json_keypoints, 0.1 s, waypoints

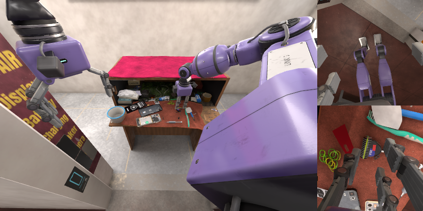R 473 -556 827, 4 -3 -100, -78 62 -5, 34. L 483 -71 1112, 0 0 -100, 0 -100 0, 128. Camera 175 -59 1320, 53 -52 -67, -70 -71 0
{"right": {"points": [468.1, -552.0, 947.1, 494.4, -572.9, 828.8, 451.7, -539.3, 825.9]}, "left": {"points": [483.2, -71.0, 1232.4, 483.2, -145.0, 1112.4, 483.1, 2.9, 1112.4]}}

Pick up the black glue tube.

{"right": {"points": [472.3, -556.4, 937.2, 498.2, -576.1, 818.5, 455.3, -542.7, 816.1]}, "left": {"points": [483.2, -70.9, 1232.4, 483.2, -144.9, 1112.4, 483.1, 3.1, 1112.4]}}
